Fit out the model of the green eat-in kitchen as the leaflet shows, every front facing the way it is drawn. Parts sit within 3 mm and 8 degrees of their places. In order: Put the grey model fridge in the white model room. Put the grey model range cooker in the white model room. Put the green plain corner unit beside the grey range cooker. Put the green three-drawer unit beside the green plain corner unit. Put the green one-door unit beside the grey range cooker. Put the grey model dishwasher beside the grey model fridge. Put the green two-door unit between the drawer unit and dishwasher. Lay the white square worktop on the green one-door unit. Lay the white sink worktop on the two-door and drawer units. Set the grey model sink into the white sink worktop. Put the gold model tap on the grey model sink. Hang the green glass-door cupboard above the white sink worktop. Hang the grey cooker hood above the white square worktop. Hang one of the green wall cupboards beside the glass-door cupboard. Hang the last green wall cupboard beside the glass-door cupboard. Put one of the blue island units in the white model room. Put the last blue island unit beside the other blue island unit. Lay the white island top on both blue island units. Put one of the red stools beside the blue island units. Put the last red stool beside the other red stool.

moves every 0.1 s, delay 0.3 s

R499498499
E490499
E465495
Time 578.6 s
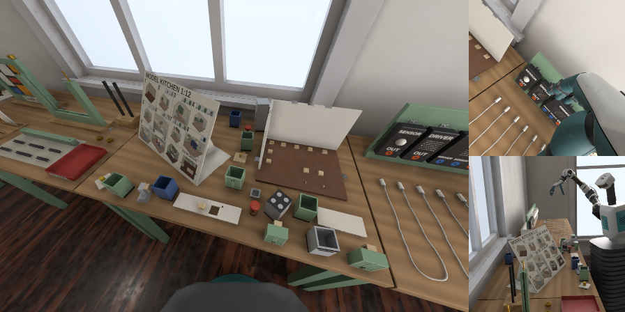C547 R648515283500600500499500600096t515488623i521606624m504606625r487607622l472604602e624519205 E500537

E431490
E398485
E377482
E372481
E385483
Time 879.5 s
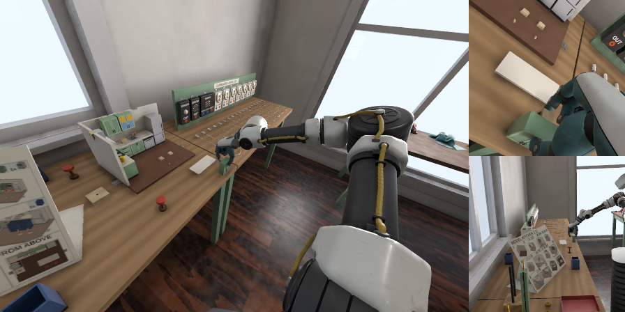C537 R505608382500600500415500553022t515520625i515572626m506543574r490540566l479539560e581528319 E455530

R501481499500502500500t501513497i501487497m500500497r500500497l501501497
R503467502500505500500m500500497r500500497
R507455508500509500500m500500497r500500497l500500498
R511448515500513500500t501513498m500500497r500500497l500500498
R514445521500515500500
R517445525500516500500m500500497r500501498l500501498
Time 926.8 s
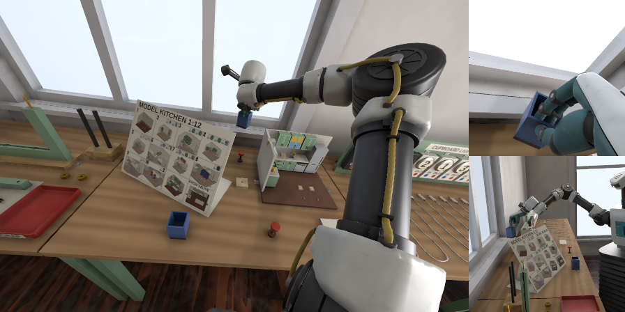C537 R523561411488597522549486586000t515539624i524554625m506554625r490542557l478541551e567505313 E455530

R508484496500505499500
hold
hold
hold
hold
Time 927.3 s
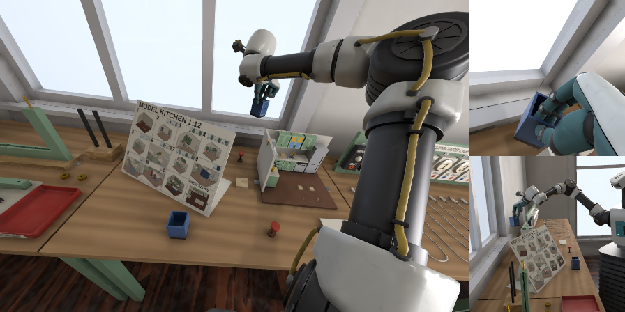C537 R533545407494597524569486571000t515539624i524554625m507554625r490542556l478541551e566498309 E455530

B493500500
B480500500
B464500500
B452499500
B443499500
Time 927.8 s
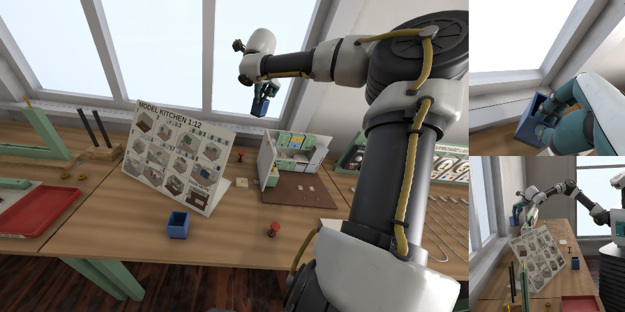C538 R533546407495597524569486571000t515539624i524554625m507554625r490542556l478541551e566498308 E455530

B438499500
B436500500
B439500500
B445500500
B455499500
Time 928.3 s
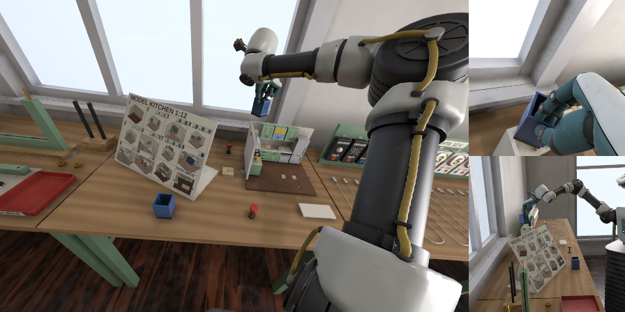C537 R534545407494597524569486571000t515539624i524554625m507554625r490542556l478541551e566499308 E455530

B468499500
B482500500
hold
hold
hold
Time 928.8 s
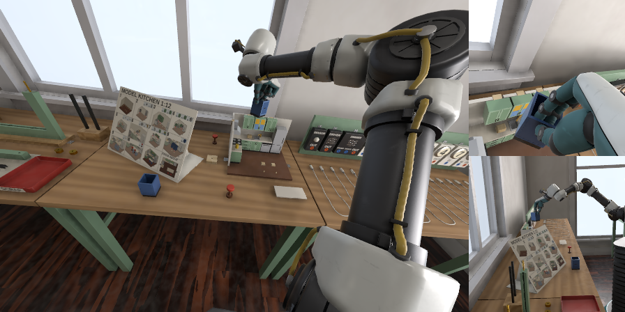C537 R533545408494597525569486571000t515539624i524554625m507554625r490542556l478541551e564498310 E455530

hold
hold
hold
hold
hold
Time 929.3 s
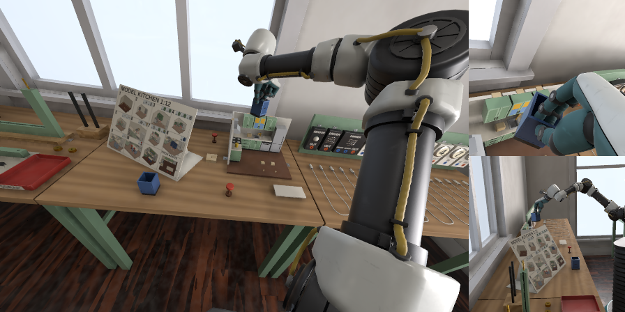C537 R533546407495597524569486571000t515539624i524554625m507554625r490542556l478541551e566498308 E455530

hold
hold
hold
R506509496500503500500
R513521494501507500500
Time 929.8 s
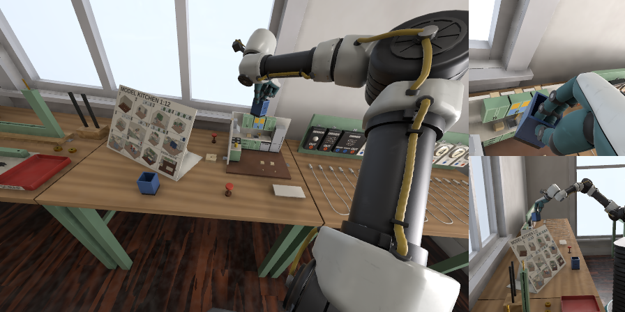C537 R533546407495597524569486571000t515539624i524554625m507554625r490542556l478541551e565498308 E455530

R520534492501513500500
R525538492501517499500
R528542490501521499500
R528543490501523499500
R528544489501525499500
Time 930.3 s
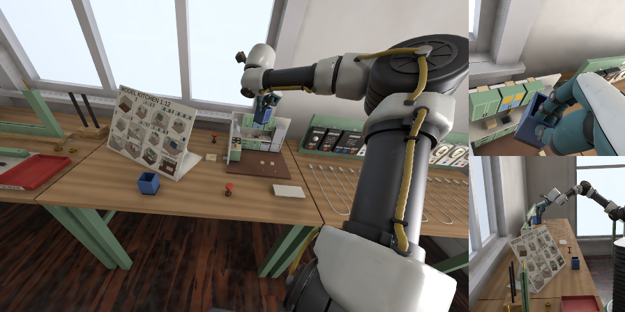C537 R539555406497597525577486562000t515539624i524554625m507554625r490542556l478541551e570503311 E455530

R528544490500526498500t500507498i499495498r500501500
R526545491500526498500
R523545492500525498500
R518543493501522498500
R513538494501518499500
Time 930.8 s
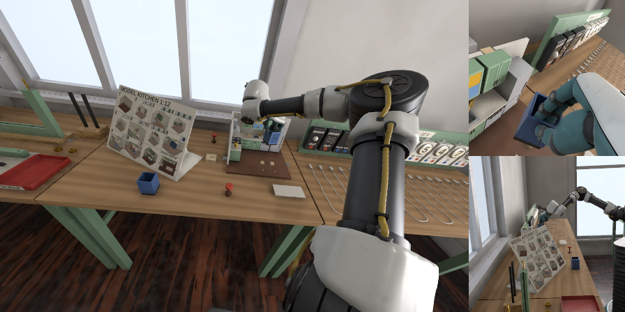C537 R553577402510596525595484527000t515538624i524553625m507554625r490543556l478541551e572514317 E455530

R507530496500513499500
R503523497500509500500
R501512498
hold
R501498498500500500500
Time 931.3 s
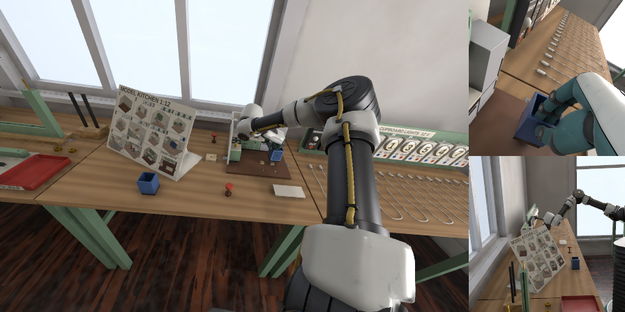C537 R560596400519596521598481497000t515538624i524553625m507554625r490543556l478541551e562519324 E455530

hold
hold
R500499499500501500500
R501502499499502501500
R501504499
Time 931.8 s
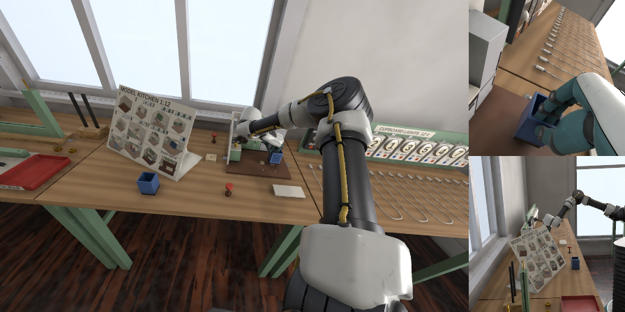C537 R560599400519596521598481494000t515538624i524553625m507554625r490543556l478541551e559520325 E455530

R500504498
R500504498
R500504498
R501504498
R500504498
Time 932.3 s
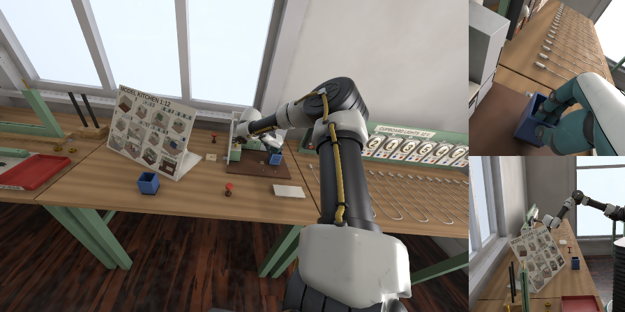C537 R561601400519596519598482493000t515538624i524553625m507554625r490543556l478541551e558520326 E455530

hold
Rt501508498
hold
hold
Rt501504499i499498499m500498499
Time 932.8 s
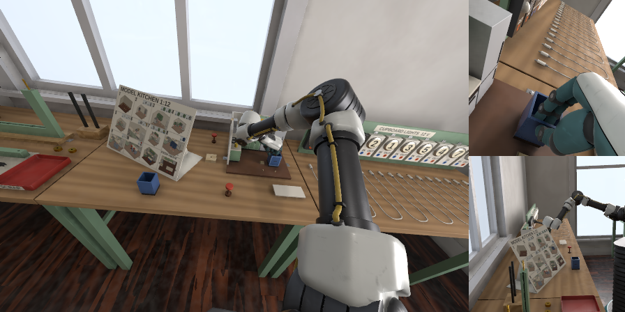C537 R561603400519596520598482493000t515538624i524553625m507554625r490543556l478541551e557521326 E455530

Rt500499500i500499500m500499500
Rt500498500i500502500m500502500
Rt500496500i500504500m500504500
Rt500495500i500507500m500507500r500499502l500499502
Rt500496500i500506500r500498504l500499504
Rt500498500r500499503l500499503
Rr500499506l501498503
R500494499l501498503
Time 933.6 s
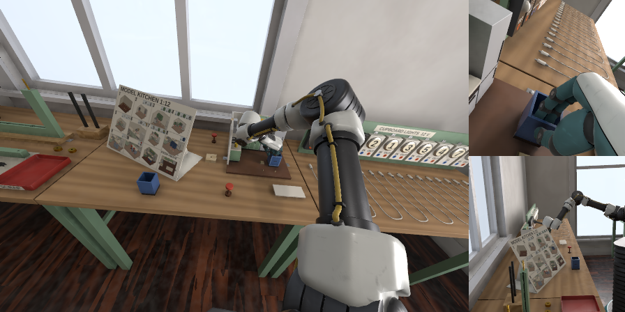C537 R561604400519596519598482493009t515534624i524557625m507558625r490543557l478541552e557521326 E455530

R500488498r500499505l501499503
R500482497500501500500r500500502
R500478494500503500500r500500502l500500501
R499475487499506501500r500500501l500500501
R498473477498510502500
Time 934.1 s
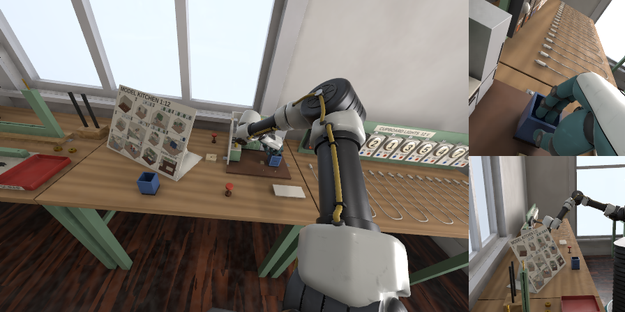C537 R561602400519596520598482493014t515532624i524561625m507562625r490540564l479538558e557521326 E455530

R497474467498512503500
R497477461498513503500
R497481462498511503500
R497483466498509502500
R498488476498506501500
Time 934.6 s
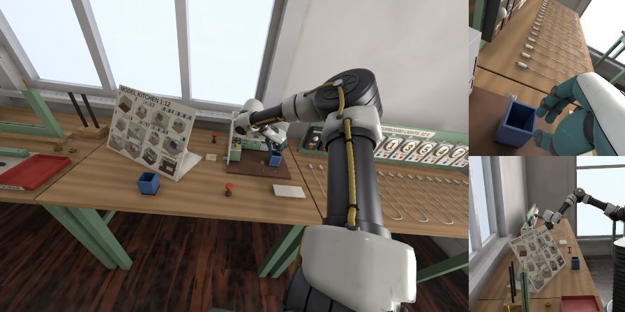C537 R560591392519597516597484482014t515532624i524561625m507562625r490540566l478538559e562516322 E455530

R499492487499503500500
hold
hold
hold
hold
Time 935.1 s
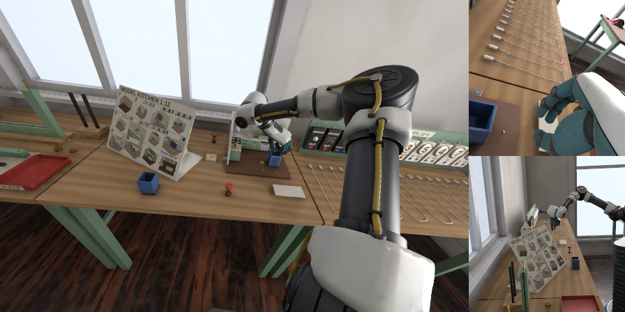C537 R559585379517598511594487470014t515532624i524561625m507562625r490540566l478538559e569513318 E455530

hold
B498499505
B496498513
B492497524
B489495533
B486493543
B483492551
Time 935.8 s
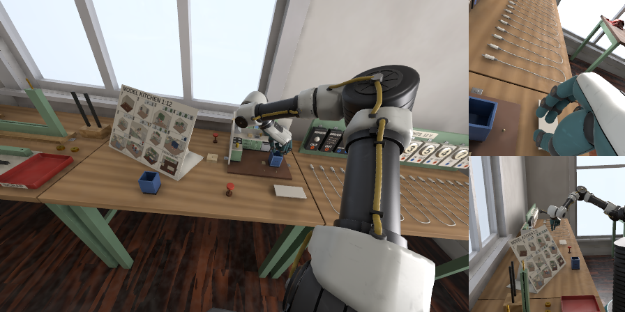C537 R559585379518598511594486470014t515532624i524561625m507562625r490540566l478538559e570513318 E455530

B481491559
B478490566
B477488572
B475488577
B474487580
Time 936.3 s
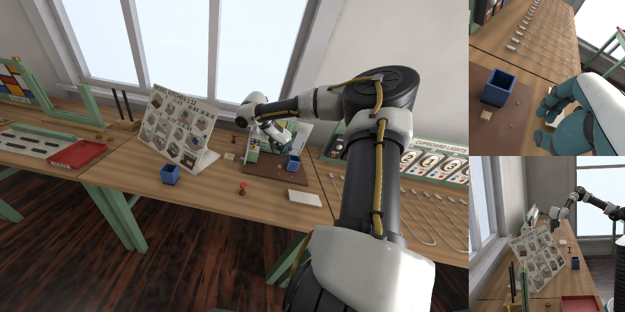C537 R559585379518598511594486470014t515532624i524561625m507562625r490540566l478538559e570513318 E455530

B473487583
B473486585
B473486585
B472486585
B473486583
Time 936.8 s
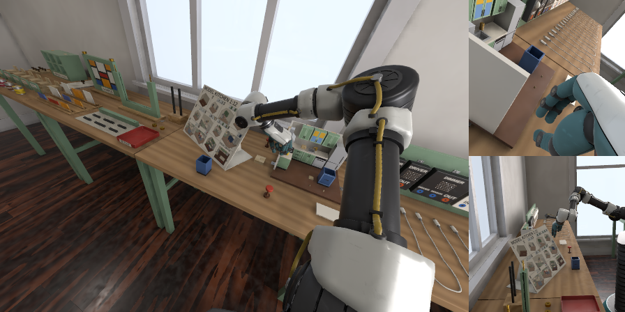C537 R559585379518598511594486470014t515532624i524561625m507562625r490540566l478538559e569513318 E455530

R500498498 B475487579
B476488574
B478489568
B480490562
B482492554
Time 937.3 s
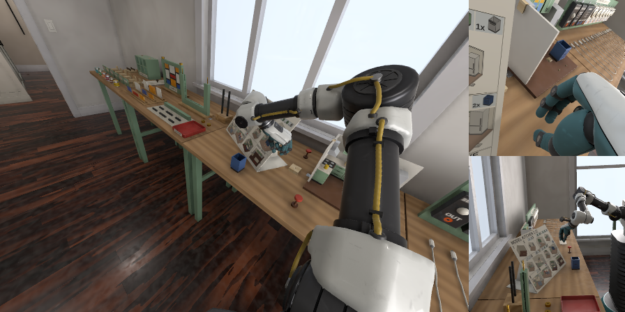C537 R559585379518598511594486470014t515532624i524561625m507562625r490540566l478538559e569513318 E455530

B485493546
B488494537
B491496528
B494498518
B497499508
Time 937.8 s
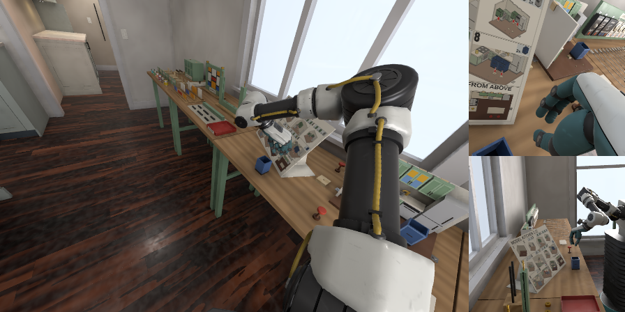C537 R559585379518598511594486470014t515532624i524561625m507562625r490540566l478538559e569513318 E455530

hold
hold
R502503503499507502500t500495500i500505500m500505500
R504507507498514504500t500483500i500517500m500517500
R505509511498522505500t500476500i500524500m500524500
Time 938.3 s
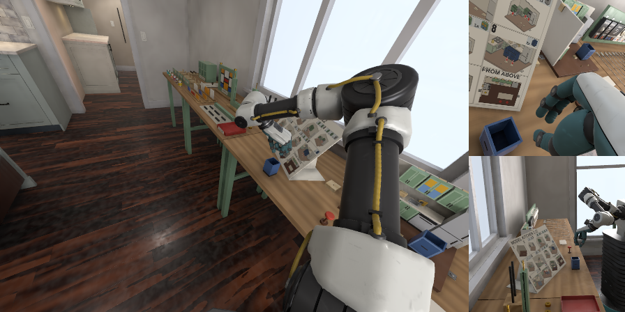C537 R559585379518598511594486470014t515532624i524561625m507562625r490540566l478538559e569513318 E455530

R505510512498526507500
R505510511498529508500
R505510510499528508500
R504509508500525507500
R503509506501521506500
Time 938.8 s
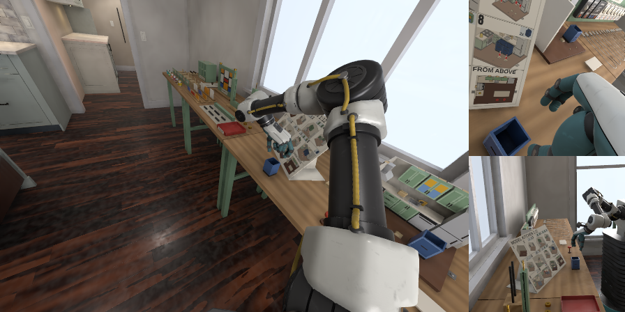C537 R560589383513599504584491447058t515510624i524584625m507584625r490540566l478538559e558513322 E455530

R502509503501517506500
R502508501501513504500
R501504499500508502500
hold
hold
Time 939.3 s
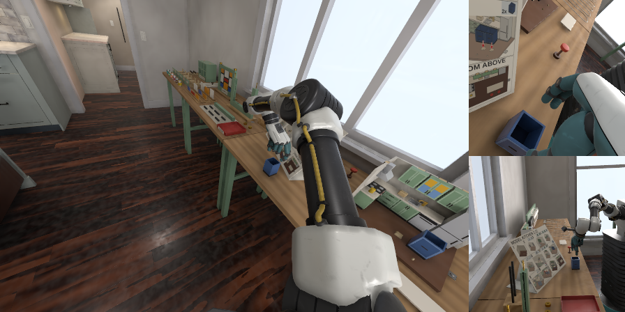C537 R561595387502600500558499418064t515507624i524586625m507587625r490540566l478538559e546524329 E455530

hold
R500498497
hold
R500499496
hold
hold
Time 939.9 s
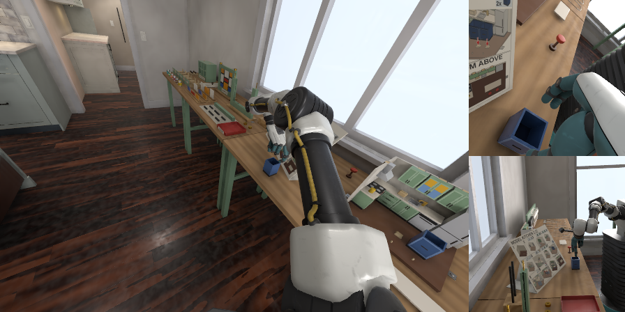C537 R562596387500600500552500415064t515507624i524586625m507587625r490540566l478538559e545527330 E455530

hold
R500507497
R500517497
R500522497
R500520498
R500515498
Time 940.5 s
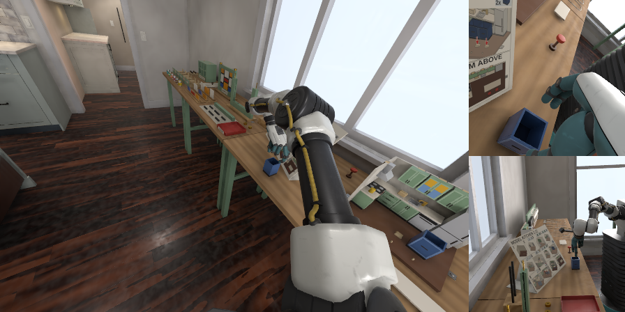C537 R561597387500600500552500415064t515507624i524586625m507587625r490540566l478538559e545527330 E455530

R500511497
R500505497
R500501497
hold
hold
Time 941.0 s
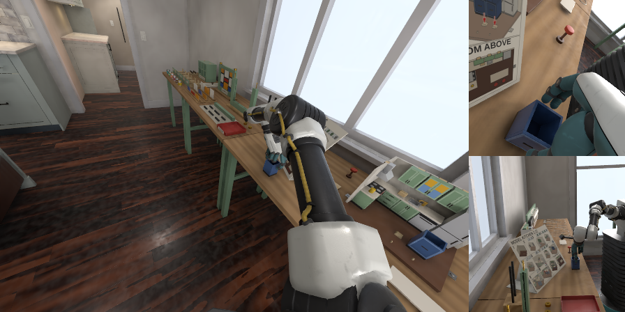C537 R562607387501600500552500415064t515507624i524586625m507587625r490540566l478538559e543532332 E455530

Rt500506500i500494500m500495500
hold
Rt500506500i500495500m500495500
Rt500505500i500495500m500495500
Ri500495500m500495500
Rt500504500i500495500m500495500
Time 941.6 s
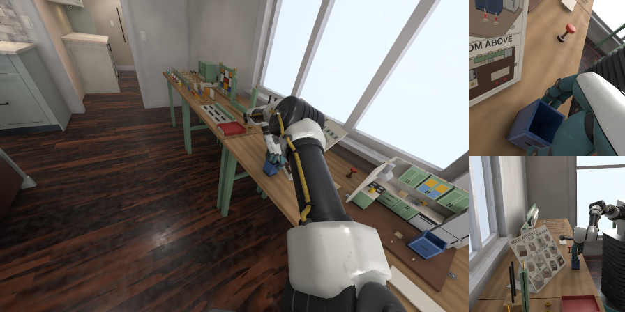C537 R562608387500600500552500415055t515512624i524581625m507582625r490540566l478538559e543532332 E455530

Rt500499500i499500500m500495500
Rt501503500i499499500m500498500
Rt501512499i499495500m499496499r500500498l501501499
Rt501520497i500491499m499493498r500500497l501501497
R500493497500498500500t501521496i499490498m500491497r500500497
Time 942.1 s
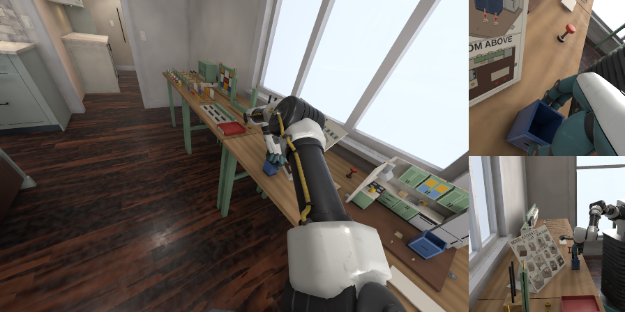C537 R562608387500600500552500415048t515514624i524577625m507576626r490540566l478538559e543532332 E455530

R499484496500495500500t501521496i499488498m500489497r500500497l501500497
R497475494501488500500r500500497
R493469492501479500500r500500497l500500498
R488468490500470500500r500500497l500500498
R484469490500465500500
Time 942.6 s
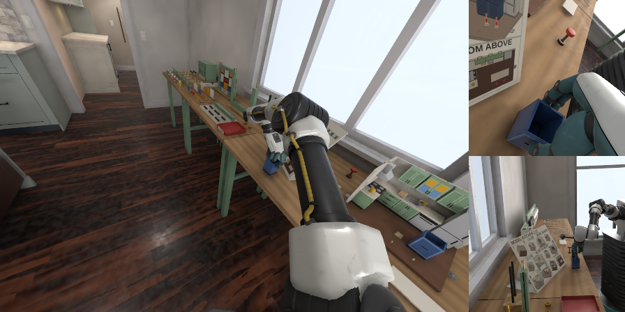C537 R561604387500600500556500417045t515516624i523576625m507576625r490540562l479539555e544530331 E455530

R482471490500464500500r500501497l500501498
R480472490500464500500
R480473490500468500500
R481473490500473500500
R486478492500482500500r500501499l500501499
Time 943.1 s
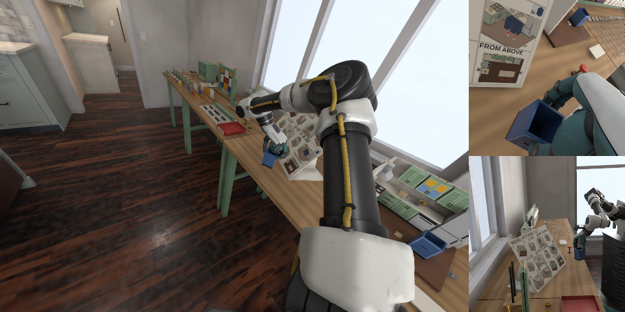C537 R555591383500600500590500456045t515516624i523576625m507576625r490541558l479540552e556514323 E455530

R492487495500491500500
R498496498500497500500
Rr499501499
hold
hold
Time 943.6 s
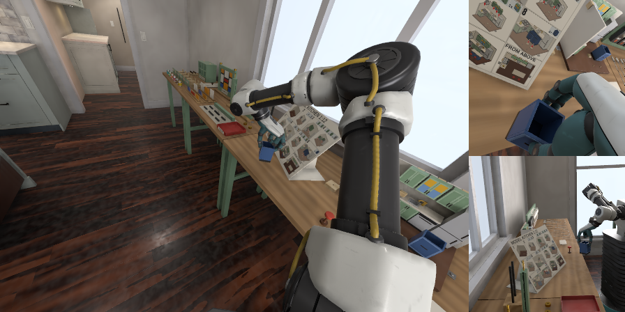C537 R548582380500600500599500488045t515516624i523576625m507576625r490542556l478541551e562506317 E455530

hold
hold
R500497499
hold
hold
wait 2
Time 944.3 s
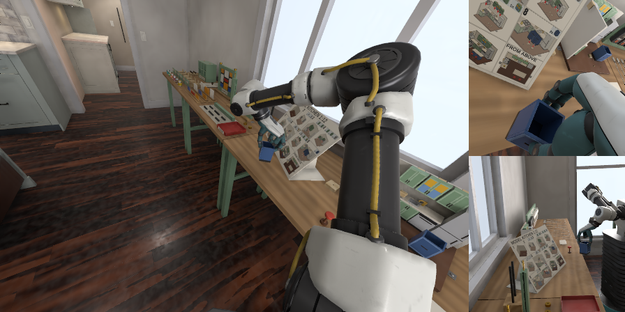C537 R548582381500600500599500488045t515516624i523576625m507576625r490542556l478541551e562506316 E455530

B495499499
B487498497
B478497494
R503497496 B469496491
B460495488
B452494486
B445493484
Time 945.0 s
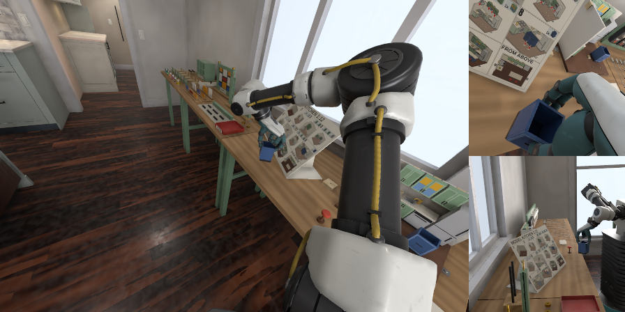C538 R549582380500600500599500488045t515516624i523576625m507576625r490542556l478541551e564506315 E455530

B439493482
B435493480
B431492479
B429491479
B427491479
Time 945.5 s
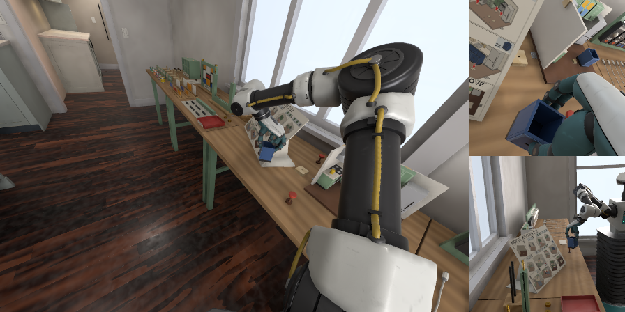C537 R548582380500600500599500488045t515516624i523576625m507576625r490542556l478541551e563506316 E455530

B427492478
B429492478
B432492479
B435492481
B439493482
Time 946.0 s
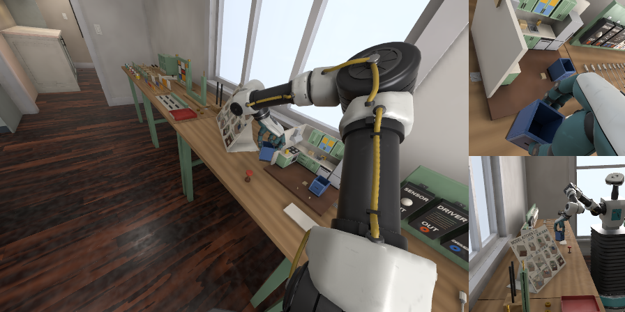C537 R548582380500600500599500488045t515516624i523576625m507576625r490542556l478541551e562506316 E455530

B446493484
B453494486
B460495488
B469496491
B477497493
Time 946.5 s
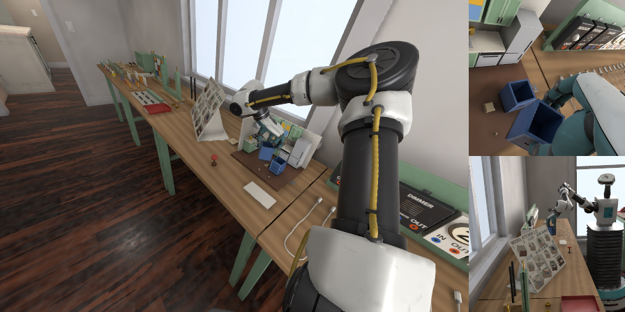C537 R547582381500600500599500488045t515516624i523576625m507576625r490542556l478541551e561506317 E455530

B487498496
hold
hold
hold
hold
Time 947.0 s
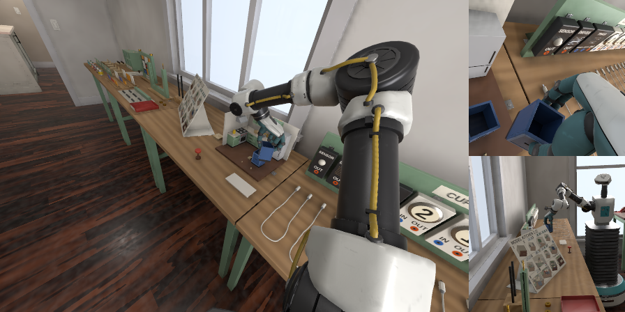C537 R547582381500600501599500488045t515516624i523576625m507576625r490542556l478541551e561506317 E455530

hold
hold
hold
hold
R497499512500495500500
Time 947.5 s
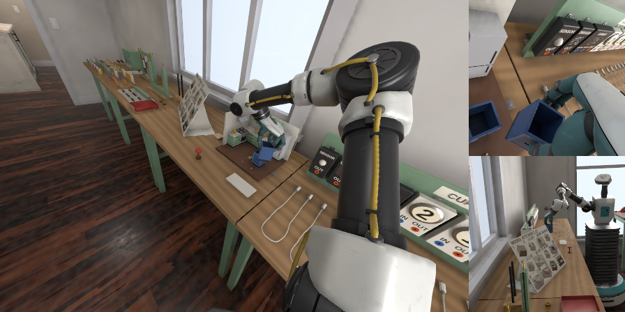C537 R548582381500600500599500488045t515516624i523576625m507576625r490542556l478541551e562506316 E455530

R495499527500491500500
R494496542500486500500
R493492550501484500500
R493488555501482500500
R493489556501479500500
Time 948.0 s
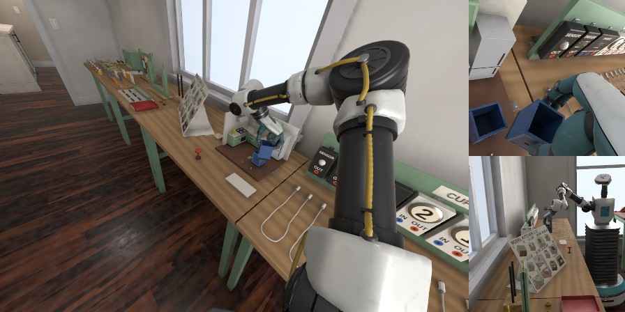C537 R547582385500600500600500493045t515516624i523576625m507576625r490542556l478541551e558506318 E455530

R491496550501474500500
R491507539501470500500
R491520516501470500500
R492529495502473500500
R492534480501477501500
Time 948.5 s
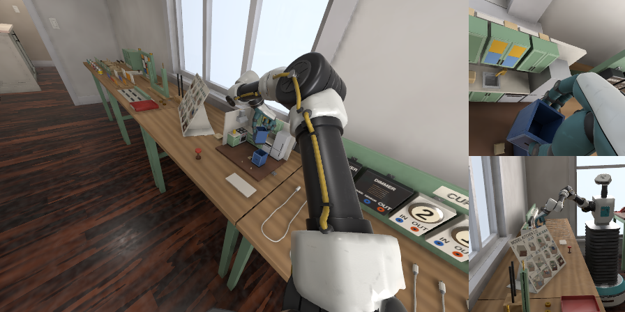C537 R543579411500600500597500525045t515516624i523576625m507576625r490542556l478541551e539514325 E455530

R493534477501481501500
R493530482501485501500
R494524488501489501500
R497513493500494500500
R499504496
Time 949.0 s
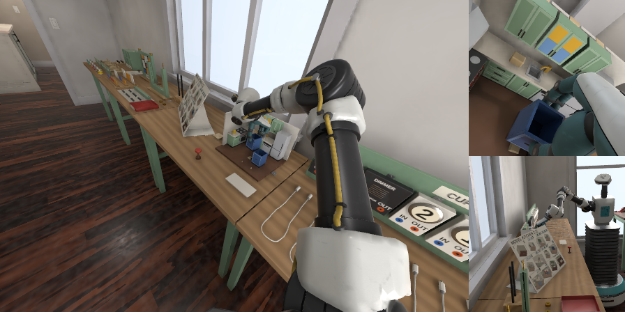C537 R539593411500600500578500563045t515516624i523576625m507576625r490542556l478541551e552514324 E455530

hold
hold
hold
hold
hold
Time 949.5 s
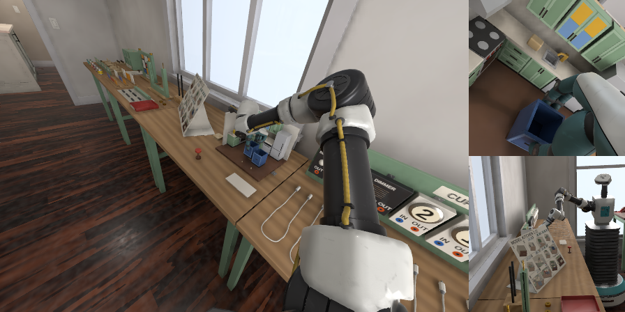C537 R538600408500600501571500570045t515516624i523576625m507576625r490542556l478541551e558517324 E455530

R502498499
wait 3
R502499497
R503501495501501501500
R503503495
R501504497
R500505498
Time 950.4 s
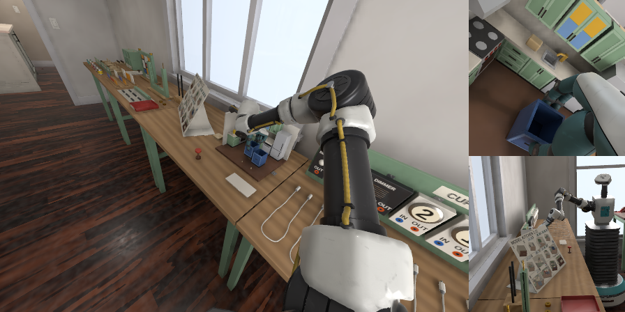C537 R538600408500600501571500570045t515516624i523576625m507576625r490542556l478541551e559517324 E455530

R500505498
R500504498
R500503498
R500501499
hold
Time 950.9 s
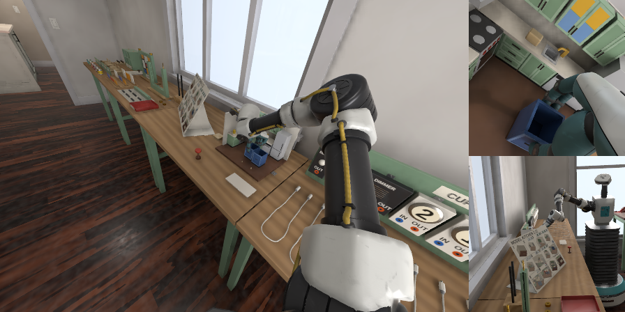C537 R539603407499600501572500570045t515516624i523576625m507576625r490542556l478541551e560519324 E455530

R500499498
hold
hold
Rt500511498i499494499m500495499
Rt499500500i500499500m500499500
Rt500498500i500502500m500502500
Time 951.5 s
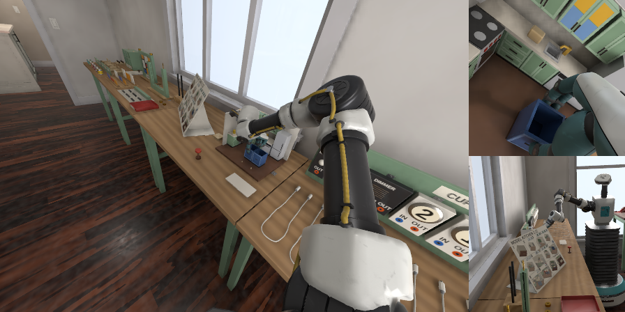C537 R539605408499600501572500570045t514515624i523576625m507576625r490542556l478541551e560519325 E455530

Rt500496500i500504500m500504500
Rt501494500i500508500m500508500r500499502l500499501
Rr501497503l501497503
Rt501498500m500504500r500499506l501498505
Ri500501500r500499504
R500494499r500500503
R501487499r500500502l500500502
